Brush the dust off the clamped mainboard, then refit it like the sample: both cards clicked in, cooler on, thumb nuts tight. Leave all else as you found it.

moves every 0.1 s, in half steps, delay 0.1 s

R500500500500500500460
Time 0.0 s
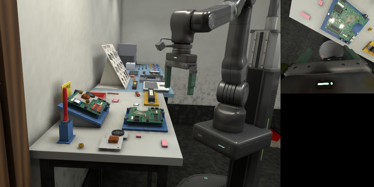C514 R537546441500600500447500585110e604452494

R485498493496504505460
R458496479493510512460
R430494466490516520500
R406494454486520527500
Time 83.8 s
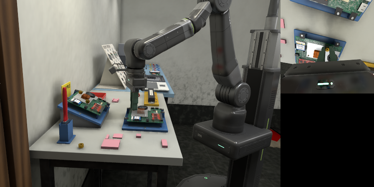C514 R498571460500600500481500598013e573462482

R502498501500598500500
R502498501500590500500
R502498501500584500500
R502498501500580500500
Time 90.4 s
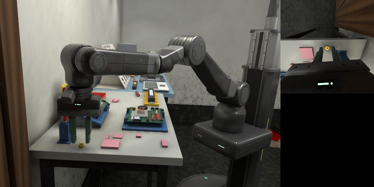C514 R462576394500600500400500496028e541510442

R500510503
hold
hold
R502498501500500500472
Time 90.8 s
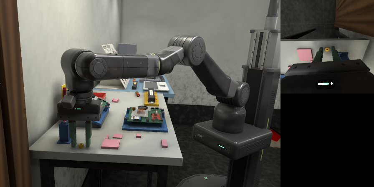C514 R462579395500600500400500496028e541510442

hold
hold
hold
hold
hold
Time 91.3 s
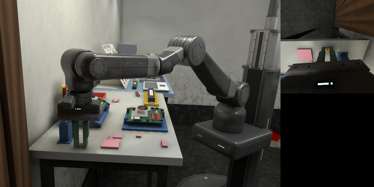C514 R462579395500600501400500496014e541510442

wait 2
R503470502
R506442505499496502500
R521428522499478502500
R538434540500456500500
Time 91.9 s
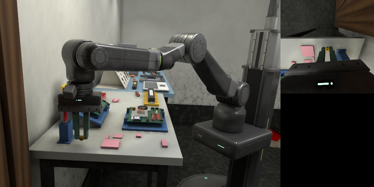C514 R463571395500600500400500493014e542508442

R552456554500440500500
R560482562501430498500
R565494566501424498500
R565496566500422500500
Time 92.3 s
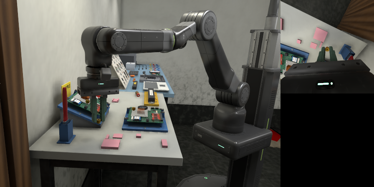C514 R474564407500600500414500448014e551489452

R565496566500424500500
R564496568500424500500
R564496568500424500500
R565496566501424498500
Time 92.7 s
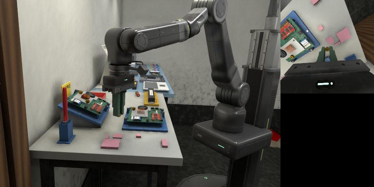C514 R488563422500600500457499410014e563474463

R563496565501422498500
R563496565500424500500
R562496564500428500500
R557498557502432501500
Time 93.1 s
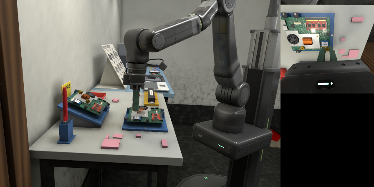C514 R501563436500600500512500401014e574464473

R541510542502450501500
R526520525500470500500
R511522511
R503516502501496498500
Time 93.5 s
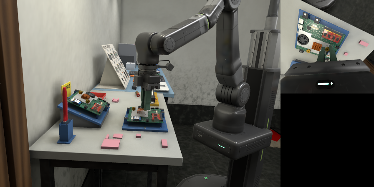C514 R509566444500600500544500410014e581460479

R502508501
R502502501500500500500
hold
hold
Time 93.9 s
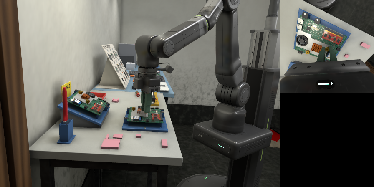C514 R509567444500600500544500410014e580460478

R500502500
R502508501
R502512501
R502510501
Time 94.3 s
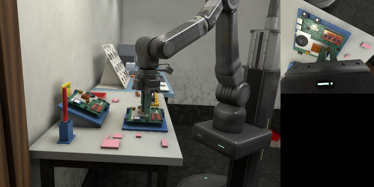C514 R509569444500600500544500410014e579460478

R502508501
hold
hold
R502502501500546500500
R502500501500594500500
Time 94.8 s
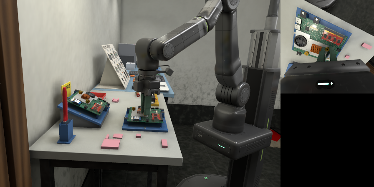C514 R509570444500600500544500410014e579461478

R502500501500612500500
R502500501500612500500
R502500501500612500500
R502500501500612500500
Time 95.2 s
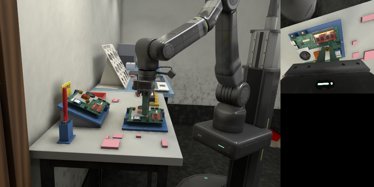C514 R509570444500600500470500405014e579461478

R502500501500612500500
R502500501500612500500
R502500501500610500500
R502500501500610500500
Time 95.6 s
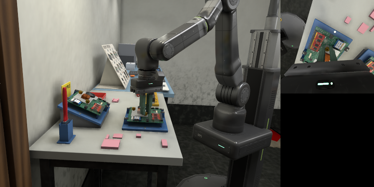C514 R509570444500600500409500459014e579461478

R502500501500612500500
R502500501500612500500
R502500501500612500500
R502500501500612500500
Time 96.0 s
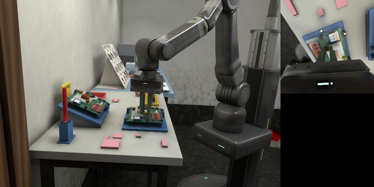C514 R509570444500600500408500540014e579461478

R502500501500612500500
R502500501500612500500
R502500501500612500500
R502500501500610500500
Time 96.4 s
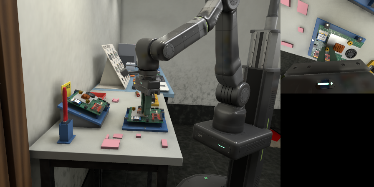C514 R509570444500600500468500595014e579461478

R502500501500610500500
R502500501500612500500
R502500501500612500500
R502500501500612500500
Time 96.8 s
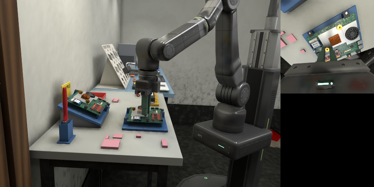C514 R509570444500600500549500587014e579461478

R502500501500612500500
R502500501500612500500
R502500501500612500500
R500500503500610500500
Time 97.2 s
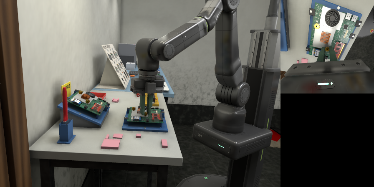C514 R509570444500600500598500522014e579461478

R500500503500610500500
R502500501500604500500
R502500501500566500500
R502500501500524500500
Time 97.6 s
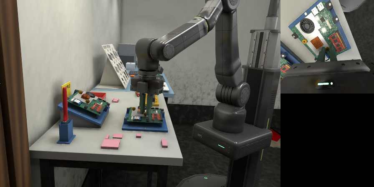C514 R509570444500600500583500444014e579461478

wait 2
R502500501500500500510
R502500501500500500503
hold
R503494502
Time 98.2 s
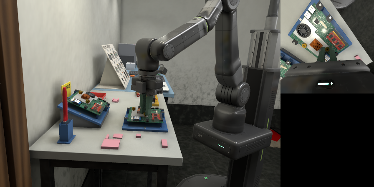C514 R509570444500600500576500435014e579461478

R501488506
R501482506
R500484503499492502500
R500490500500452500500
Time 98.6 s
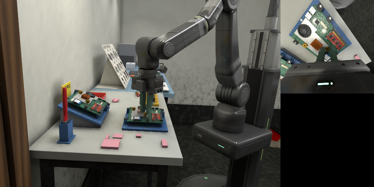C514 R509568444500600500576500435017e580460478

R500496500500408500483
R500500500500388500500
R502500501500386500500
R502500501500386500500
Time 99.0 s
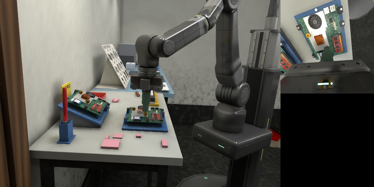C514 R509567444500600500599500487000e580460479

R502498501500384500500
R502498501500384500500
R502498501500384500500
R503500500500386500500
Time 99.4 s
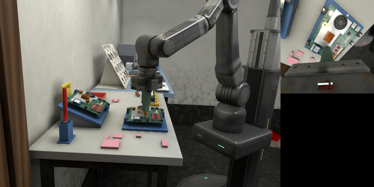C514 R509567444500600500574500567000e580460479

R502500501500386500500
R502498501500384500500
R502498501500384500500
R502498501500384500500
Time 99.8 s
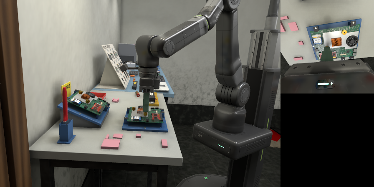C514 R509567444500600500497500600000e580460479

R502500501500386500500
R502500501500386500500
R502500501500384500500
R502498501500384500500
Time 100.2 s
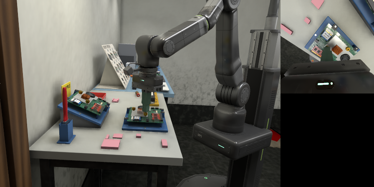C514 R509567444500600500422500563000e580460479

R500498500500384500500
R500498500500386500500
R502500501500386500500
R503500502499384502500
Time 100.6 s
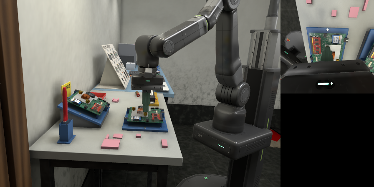C514 R509567444500600500402500481000e580460478

R502498501499384502500
R502498501500386500500
R502500501500386500500
R502500501500384500500
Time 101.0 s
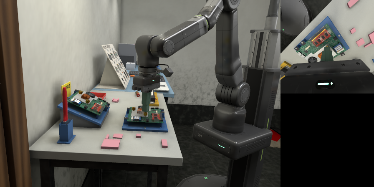C514 R509567444500600500450500413000e580460479

R502498501500392500500
R502504501500432500500
R502510501
hold
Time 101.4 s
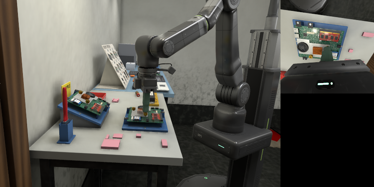C514 R509568444501600500520500402000e580460478

R500502500499500502500
hold
hold
R500502500500550500500
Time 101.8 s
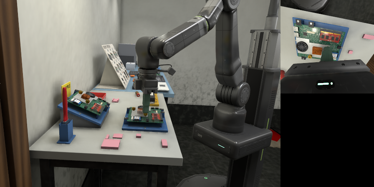C514 R509568444500600500522500402000e580460478

R500502500500598500500
R500502500500614500500
R500502500500616500500
R500502500500618500500
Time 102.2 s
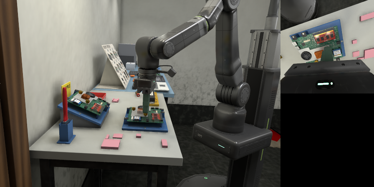C514 R509568444500600500467500406000e579460478

R500502500500618500500
R499502502500618500500
R499502502500618500500
R499502502500618500500
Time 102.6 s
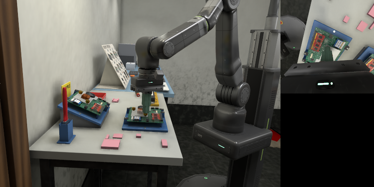C514 R509568444501600500407501464000e579460478

R500502503502618501500
R500502503502618501500
R500502503500616500500
R500502503500616500500
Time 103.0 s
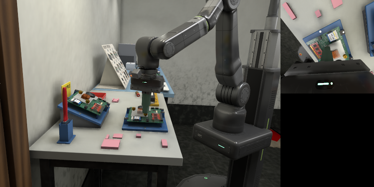C514 R509568444500600500412500548000e580460478

R500502503500618500500
R500502503500618500500
R500502503500618500500
R500502503500618500500
